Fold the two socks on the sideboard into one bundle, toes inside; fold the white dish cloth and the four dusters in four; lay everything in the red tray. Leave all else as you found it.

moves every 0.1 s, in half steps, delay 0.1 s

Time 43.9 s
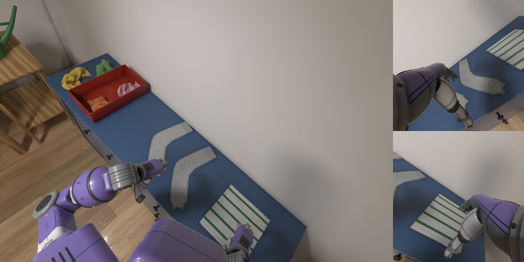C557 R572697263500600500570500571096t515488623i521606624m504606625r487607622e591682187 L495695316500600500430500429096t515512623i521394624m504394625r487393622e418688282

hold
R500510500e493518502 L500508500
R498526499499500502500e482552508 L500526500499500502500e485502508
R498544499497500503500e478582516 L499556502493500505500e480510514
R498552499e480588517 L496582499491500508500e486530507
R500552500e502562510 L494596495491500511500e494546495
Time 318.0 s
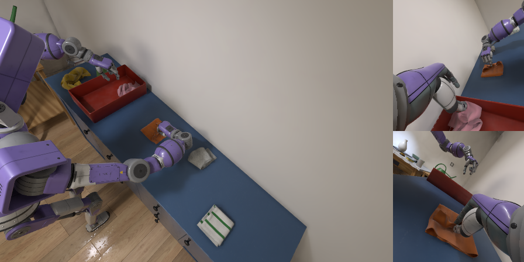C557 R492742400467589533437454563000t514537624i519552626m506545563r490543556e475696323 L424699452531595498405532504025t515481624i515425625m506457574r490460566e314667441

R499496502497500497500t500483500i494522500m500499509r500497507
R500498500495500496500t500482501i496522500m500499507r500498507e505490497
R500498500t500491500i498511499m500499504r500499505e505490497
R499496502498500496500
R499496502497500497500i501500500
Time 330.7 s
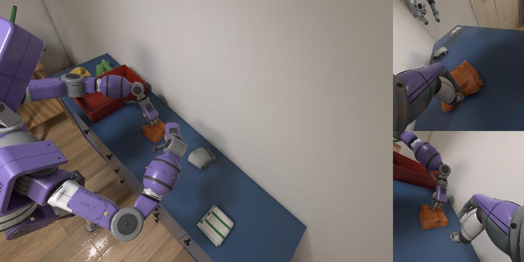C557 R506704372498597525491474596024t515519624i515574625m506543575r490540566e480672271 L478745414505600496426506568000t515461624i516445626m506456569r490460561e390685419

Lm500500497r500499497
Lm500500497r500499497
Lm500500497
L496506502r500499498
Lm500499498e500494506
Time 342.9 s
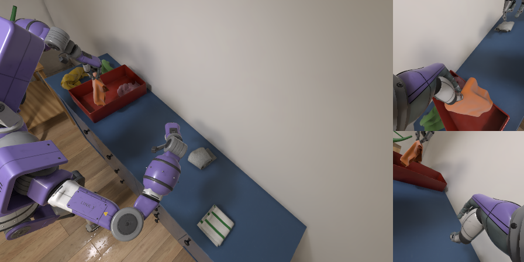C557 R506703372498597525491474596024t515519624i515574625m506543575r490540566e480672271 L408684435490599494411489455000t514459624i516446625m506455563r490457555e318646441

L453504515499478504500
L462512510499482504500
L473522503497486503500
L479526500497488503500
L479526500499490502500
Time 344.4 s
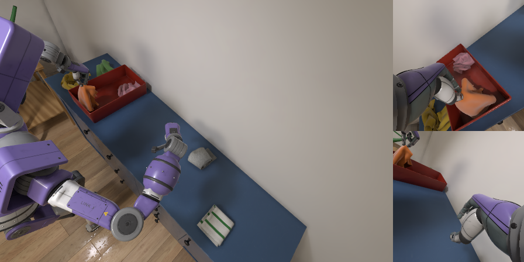C557 R506704372498597525491474596024t515519624i515574625m506543575r490540566e480672271 L389703437488598487432482429000t514459624i516446625m506455563r490457555e303655436

L497530497500498500500
L498528499500498500500
L498518499
hold
hold
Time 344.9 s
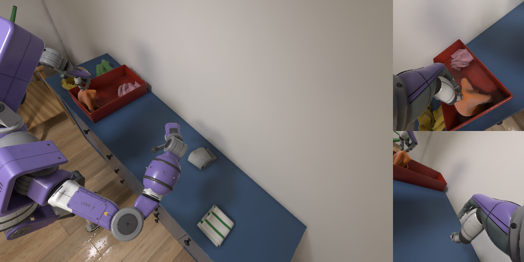C557 R506704372498597525491474596024t515519624i515574625m506543575r490540566e480672271 L389709437488598487433482428000t514459624i516446625m506455563r490457555e302657436

hold
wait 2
L505506504
L506512508500502500500
L508514509e507494504
L508514509500504500500e503496503
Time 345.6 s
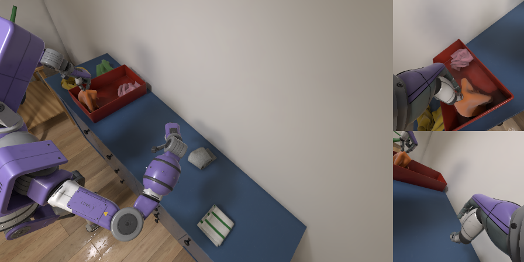C557 R506704372498597525491474596024t515519624i515574625m506543575r490540566e480672271 L389711438488598487432482428000t514459624i516446625m506455563r490457555e303657436

L509512511
L509514511501502498500
L511514512500502500500
L514514515499504502500
L517514517499504502500
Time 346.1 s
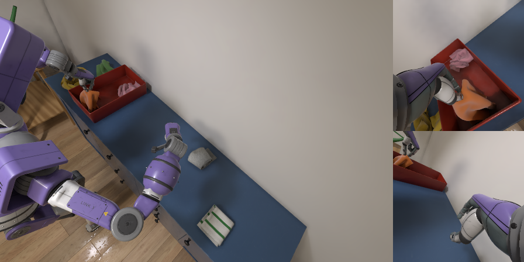C557 R506704372498597525491475596024t515519624i515574625m506543575r490540566e480672271 L392714441488598487431482430000t514459624i516446625m506455563r490457555e305657437

L517514517499504502500
L515514516499504502500
L515514516
L515514516499504502500
L515514516
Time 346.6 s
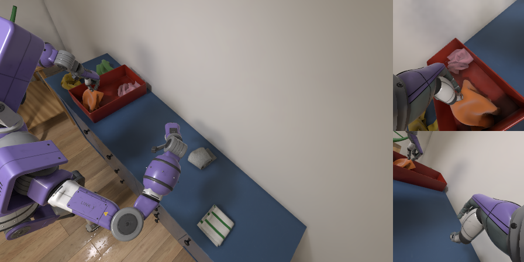C557 R506704372498597525491475596024t515519624i515574625m506543575r490540566e480672271 L396718445486598486429480433000t514459624i516446625m506455563r490457555e310658439

L517516514499502502500
L512518513
L511520512499502502500
L511520512
L512520513
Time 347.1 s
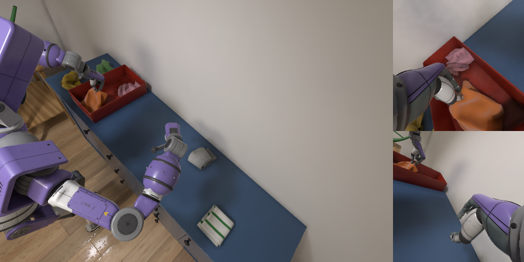C557 R506704372498597525491474596024t515519624i515574625m506543575r490540566e480672271 L400723450483597485427478435000t514459624i516446625m506455563r490457555e316660441

L512520513499500502500
L512520513e522500506
L512518510499502502500
L508510507
hold
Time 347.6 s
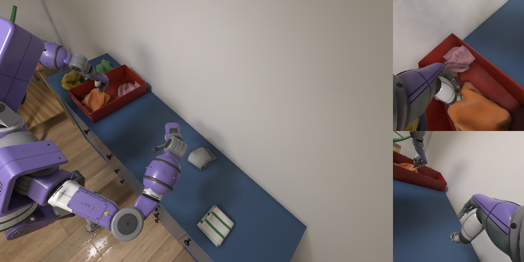C557 R506704372498597525491475596024t515519624i515574625m506543575r490540566e480672271 L403728453482597484427476436000t514459624i516446625m506455563r490457555e319661442

hold
hold
L505506504500502500500
L509512508500504500500
L512516508500504500500
L512516508500504500500
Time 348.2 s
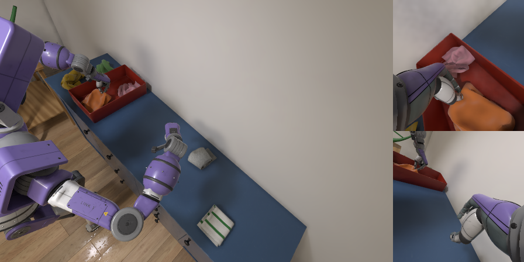C557 R506704372498597525491474596024t515519624i515574625m506543575r490540566e480672271 L404730454482597484426476437000t514459624i516446625m506455563r490457555e321661443

L512514508500504500500
L512512510500504500500
L511514509500506500500
L512514508
L512516508501504498500
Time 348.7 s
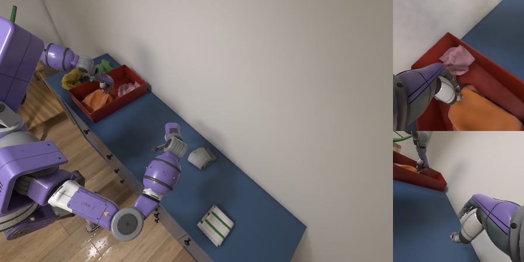C557 R506704372498597525491475596024t515519624i515574625m506543575r490540566e480672271 L408734456481597485423475441000t514459624i516446625m506455563r490457555e325663444

L512516508
L510518506500502500500
L510518506500504500500
L509518508500504500500
L509516508
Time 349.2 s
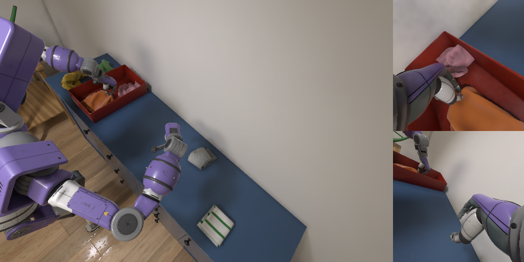C557 R506704372498597525491475596024t515519624i515574625m506543575r490540566e480672271 L411739458480597486421476443000t514459624i516446625m506455563r490457555e328665444

L510518506
L509518505500502500500
L505512504
hold
hold
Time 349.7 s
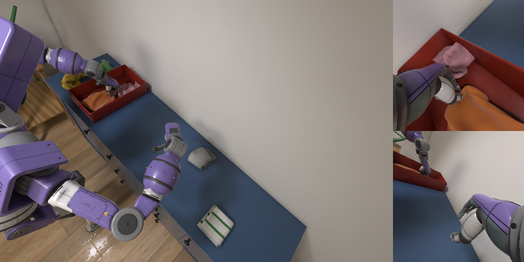C557 R506704372498597525491475596024t515519624i515574625m506543575r490540566e480672271 L413743460480597486421475444000t514459624i516446625m506455563r490457555e331667444

hold
hold
L498488499501498498500
L495476496503496497500
L494472495503494497500e484482500
L493474496503494497500
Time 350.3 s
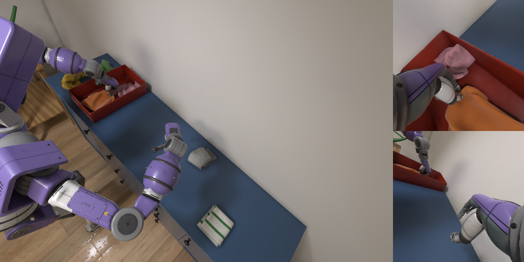C557 R506704372498597525491474596024t515519624i515574625m506543575r490540566e480672271 L412740459482597487421478442000t514459624i516446625m506455563r490457555e329665444

L495474496503496497500
L495474496503496497500
L494472495503496497500
L494472495503496497500
L492470493502496494500
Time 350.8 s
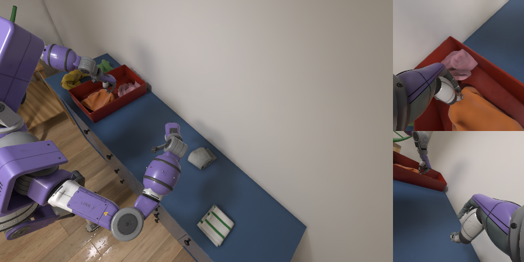C557 R506704372498597525491474596024t515519624i515574625m506543575r490540566e480672271 L411733458485598489423481439000t514459624i516446625m506455563r490457555e326663444

L491468492502496494500
L490466494504494495500
L490466494504494495500
L491466492504496495500
L491464492504496495500
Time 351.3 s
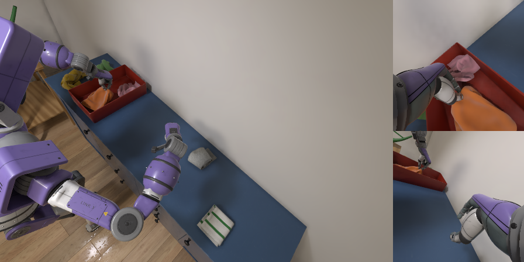C557 R506704372498597525491474596024t515519624i515574625m506543575r490540566e480672271 L408723456491599492426488434000t514459624i516446625m506455563r490457555e319660442

L490466494504496495500
L490466494504496495500
L494466495504496495500
L497468500504496495500e494484498
L499466502504496495500
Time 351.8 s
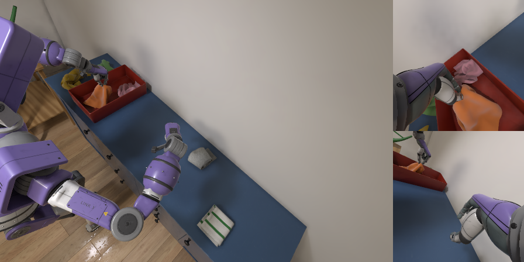C557 R506704372498597525491474596024t515519624i515574625m506543575r490540566e480672271 L406715455495600495427494431000t514459624i516446625m506455563r490457555e315659441

L497464500504498495500
L498466499504498495500
L497470500505496497500
L499480502
hold
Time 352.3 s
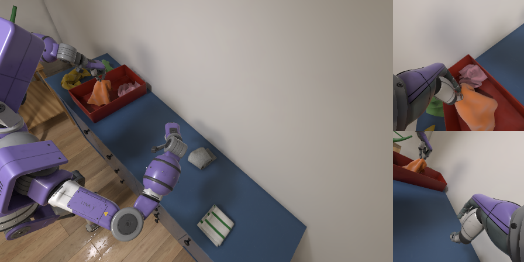C557 R506704372498597525491474596024t515519624i515574625m506543575r490540566e480672271 L406705455500600500430500429000t514459624i516446625m506455563r490457555e313655440

hold
hold
hold
hold
hold
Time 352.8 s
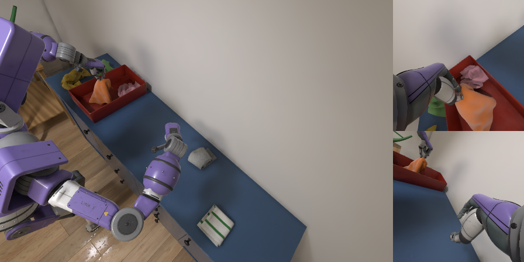C557 R506704372498597525491474596024t515519624i515574625m506543575r490540566e480672271 L406705455500600500430500429000t514459624i516446625m506455563r490457555e313655440

hold
L500498500
L500486500
L500474500
L500470500
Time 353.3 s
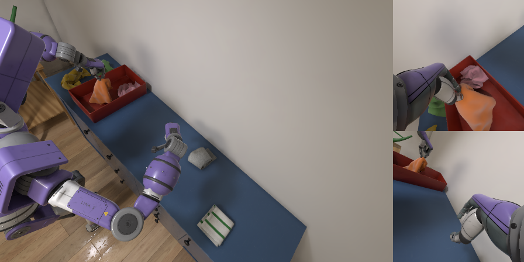C557 R506704372498597525491474596024t515519624i515574625m506543575r490540566e480672271 L406703455500600500430500429000t514459624i516446625m506455563r490457555e313655440

L501472498
L502470501
L500470500
L500470500
L500470500
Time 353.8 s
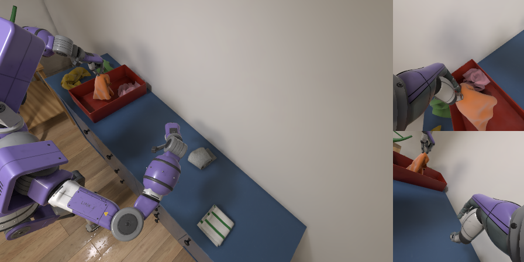C557 R506704372498597525491474596024t515519624i515574625m506543575r490540566e480672271 L406696455500600500430500429000t514459624i516446625m506455563r490457555e313653440

L500468500
L500472500
L500482500
hold
L500500500
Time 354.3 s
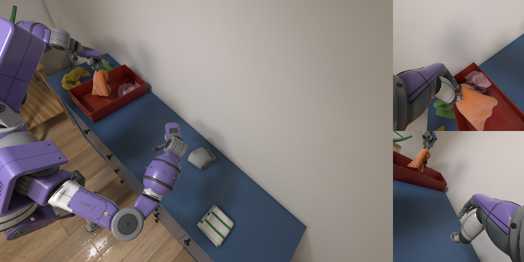C557 R506704372498597525491474596024t515519624i515574625m506543575r490540566e480672271 L406689455500600500430500429000t514459624i516446625m506455563r490457555e314651440

hold
hold
hold
hold
hold
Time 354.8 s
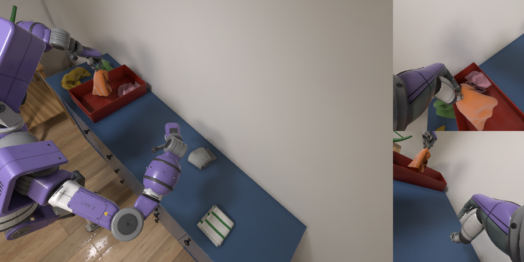C557 R506704372498597525491474596024t515519624i515574625m506543575r490540566e480672271 L406689455500600500430500429000t514459624i516446625m506455563r490457555e314651440

hold
hold
hold
hold
R497498503498504506500 L503476500503500497500e498486496
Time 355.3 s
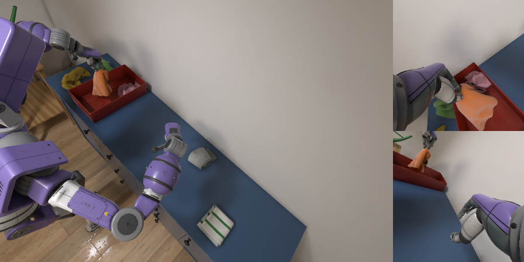C557 R506704372498597525491474596024t515519624i515574625m506543575r490540566e480672271 L406689455500600500430500429000t514459624i516446625m506455563r490457555e314651440

R493496505495508515500 L506452500505500494500
R492494506496510517500 L508442499507500492500
R491496508496510517500 L507446498505500494500
R492492509494510516500 L507440498507500492500
R492494506493510518500 L507442498508500494500
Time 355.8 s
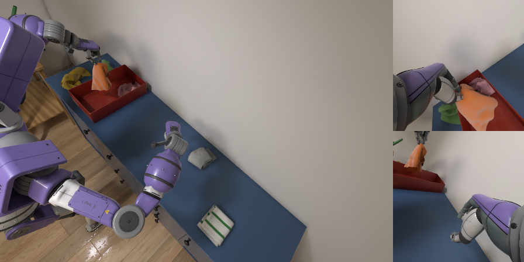C557 R504702373487597522502478597024t515519624i515574625m506543575r490540566e481672273 L408676455505600505430507429000t514459624i516446625m506455563r490457555e314647440

R492494506496510517500 L508442499507500495500
R492494506496510517500 L510446498505500494500
R491492508497514519500 L523458488504502490500e514480499
R488490508499516523500e501494498 L537470479501502487500
R486490507500518524500 L544476474498502487500
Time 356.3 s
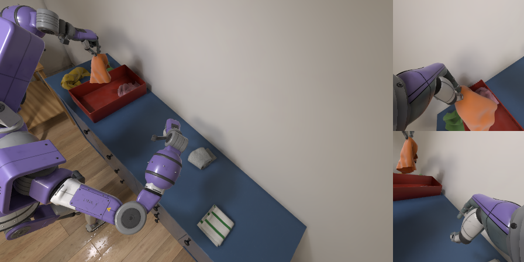C557 R500700376470593521518484597024t515519624i515574625m506543575r490540566e482672275 L414662453514599509430516430000t514459624i516446625m506455563r490457555e318641440

R489488506502518523500 L545476476496502486500
R486492507502518523500 L545480476497502485500
R486490507502518523500 L544478474497502485500
R486490507500518524500 L545478473499504486500
R486492507500516524500 L544480474498502487500
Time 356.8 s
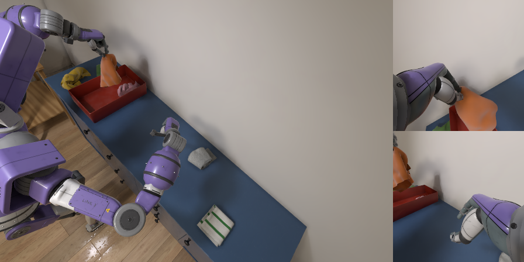C557 R496697377456586527536488593024t515519624i515574625m506543575r490540566e482671274 L425656447526596507431523431000t514460624i517447625m506455563r490457555e324639441

R486494507504514522500 L546488471496502489500
R488496508507514519500 L547496467495502490500e537488500
R488498508507514519500 L546500466494502492500
R486498509509512521500 L547498464492504493500
R486498509509512521500 L547500467494504495500
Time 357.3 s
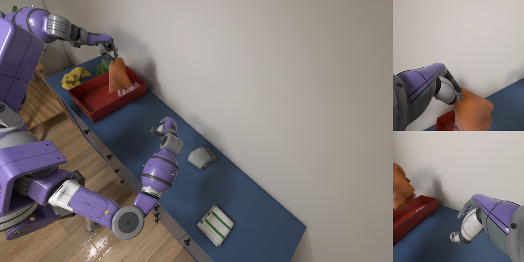C557 R492696380444574538550493587024t515519624i515574625m506543575r490540566e481672272 L438654438534594502432526431000t514460624i517447625m506455563r490457555e334637442

R486498509509512521500 L547500467495502493500
R486498509509512521500 L549500465494502492500
R486498509507514519500 L547502464494502492500e541496496
R486498509506514521500 L549502465494502492500e541492493
R488498508507512519500 L543500469494502495500
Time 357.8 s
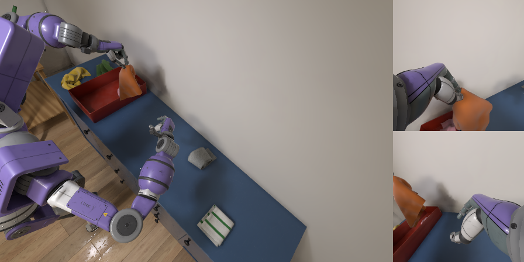C557 R488694383437559550561498580024t515519624i515574625m506543575r490540566e480672269 L452654428540592496432526431000t514460624i517447625m506455563r490457555e346636441

R493500505505506512500 L527500481
R497498503502502504500
R499500502 L500500500500500497500
hold
hold
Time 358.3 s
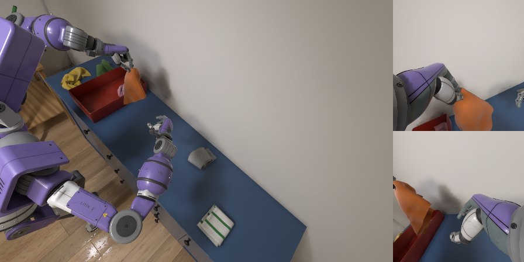C557 R487694384435553554564500577024t515519624i515574625m506543575r490540566e479673269 L456654425542591493432526431000t514460624i517447625m506455563r490457555e352635440

hold
hold
hold
hold
hold
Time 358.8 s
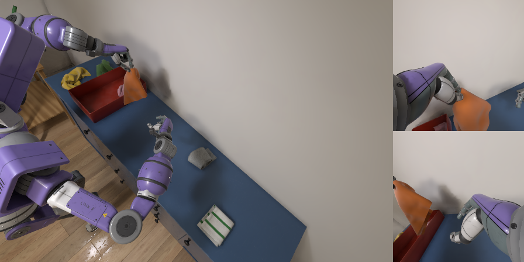C557 R487694384435553554564500577024t515519624i515574625m506543575r490540566e479673268 L456654425542590493432526431000t514460624i517447625m506455563r490457555e352636440

hold
hold
hold
hold
hold
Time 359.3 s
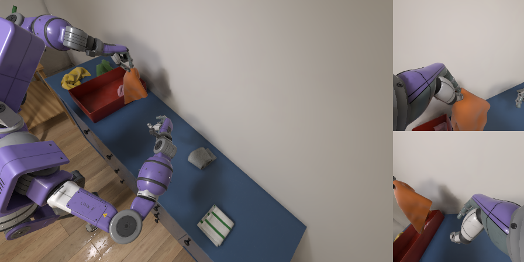C557 R487694384435553554564500577024t515519624i515574625m506543575r490540566e479673268 L456654425542591493432526431000t514460624i517447625m506455563r490457555e352636440

hold
hold
hold
hold
hold
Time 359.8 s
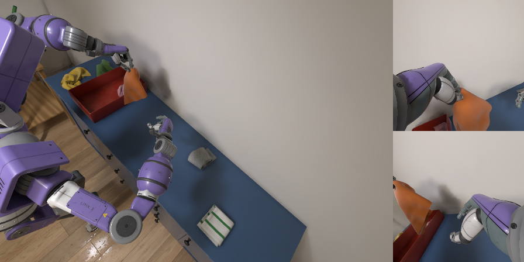C557 R487694384435553554564500577024t515519624i515574625m506543575r490540566e479673268 L456654425542591493432526431000t514460624i517447625m506455563r490457555e352636440

hold
hold
hold
hold
hold
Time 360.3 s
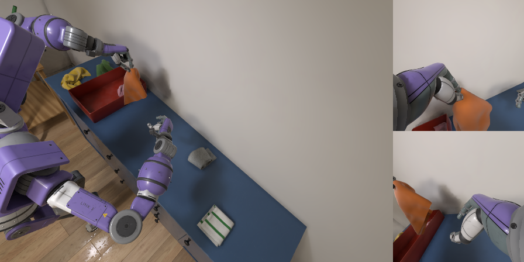C557 R487694384435553554564500577024t515519624i515574625m506543575r490540566e479673268 L456654425542591493432526431000t514460624i517447625m506455563r490457555e352636440

hold
hold
hold
hold
hold
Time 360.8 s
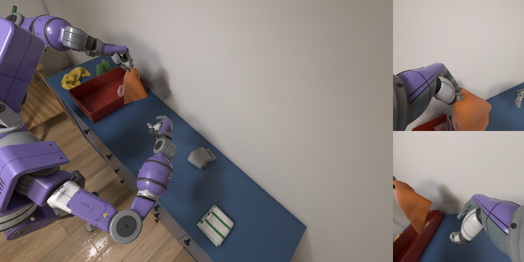C557 R487694384435553554564500577024t515519624i515574625m506543575r490540566e479673268 L456654425542591493432526431000t514460624i517447625m506455563r490457555e352636440

R489504506508504507500 L505494497500490500500
R478510513514506515500 L512486495500480500500
R477512514515506516500 L518484492500478500500
R476510516517506517500 L518484492502478501500
R476510519517506517500 L517484493502476501500
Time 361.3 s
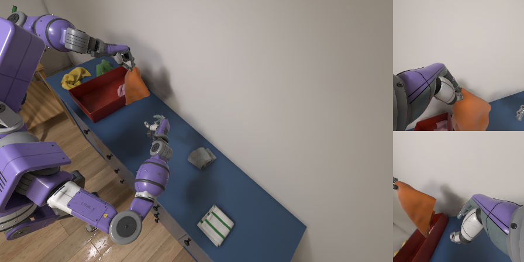C557 R483695387432542561567500574024t515519624i515574625m506543575r490540566e478675268 L459651424542591499442526423000t514460624i517447625m506455563r490457555e357633438

R473510519517508517500 L517486493500476500500
R474510517517508517500 L517484493500476500500
R476510516517508517500 L517484493500476500500
R476510516517506514500 L517486493500478500500
R474510517517506514500 L517486493500478500500
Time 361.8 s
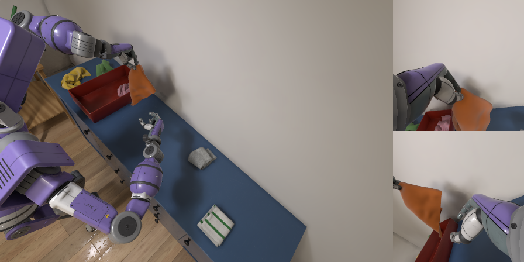C557 R475697393432518571572499569024t515519624i515574625m506543575r490540566e475686269 L464646422541591509462526411000t514460624i517447625m506455563r490457555e369626430

R474510517515506516500 L515484492500478500500e536474468
R476510516515506516500 L515484492500478500500
R486506509509504511500 L510490495500486500500
R495504503
R499500502
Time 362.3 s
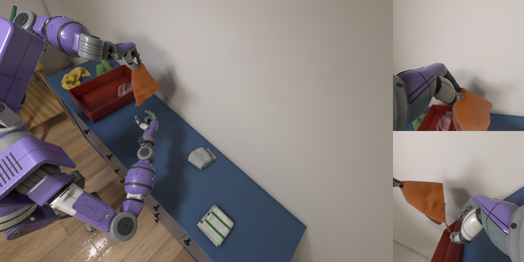C557 R471699396434504575575500566024t515519624i515574625m506543575r490540566e470697271 L467643421539591514475525406000t514460624i517447625m506455563r490457555e376622425

hold
hold
hold
hold
hold
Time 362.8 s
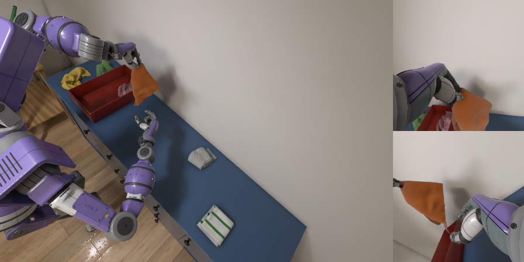C557 R471699396434504575575500566024t515519624i515574625m506543575r490540566e470697271 L467643421539591514475525406000t514460624i517447625m506455563r490457555e376622425

hold
hold
hold
hold
hold
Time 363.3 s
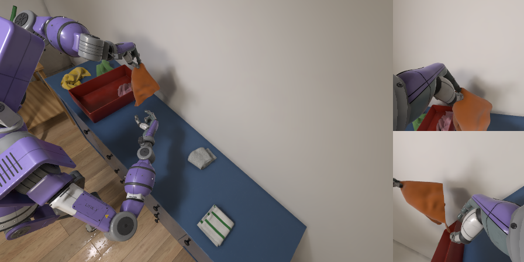C557 R471699396434504575575500566024t515519624i515574625m506543575r490540566e470697271 L467644421539591514475525406000t514460624i517447625m506455563r490457555e376622425

hold
hold
hold
hold
hold
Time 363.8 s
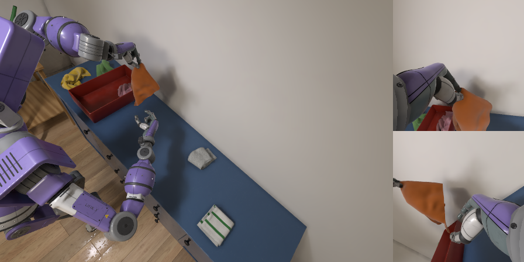C557 R471699396434504575575500566024t515519624i515574625m506543575r490540566e470697271 L467644421539591514475525406000t514460624i517447625m506455563r490457555e376622425

hold
hold
R495500509500502500500
R490500518
R489500522500502500500
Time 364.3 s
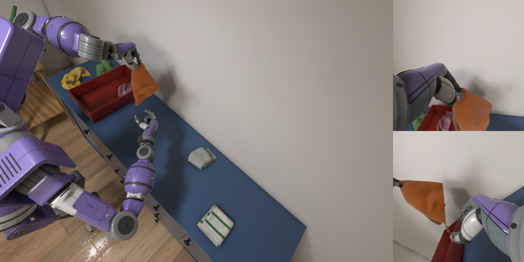C557 R470699397434504575575500566024t515519624i515574625m506543575r490540566e471697271 L467643421539591514475525406000t514460624i517447625m506455563r490457555e376622425

R490502523500504500500
R492500522
R490500521
R489502522500502500500
R489502522
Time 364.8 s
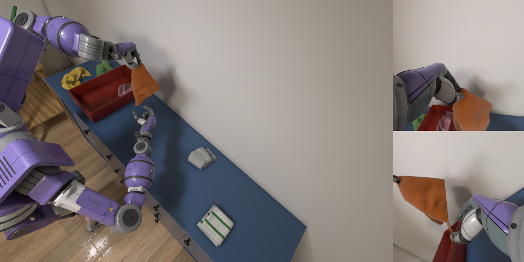C557 R467699404436504577577500564024t515519624i515574625m506543575r490540566e474695278 L467644421539591514475525406000t514460624i517447625m506455563r490457555e376622425

R487500521500504500500
R486498519
R484498518500504500500
R484500518
R484498518500502500500
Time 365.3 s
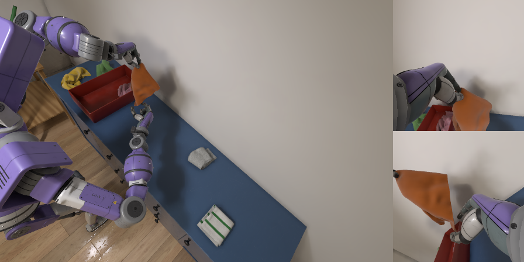C557 R463699409438503579579500562024t515519624i515574625m506543575r490540566e477693283 L467643421539591514475525406000t514460624i517447625m506455563r490457555e376622425

R486498517498502499500
R491500511498502499500
hold
hold
hold
R500498500t500505500i500496500
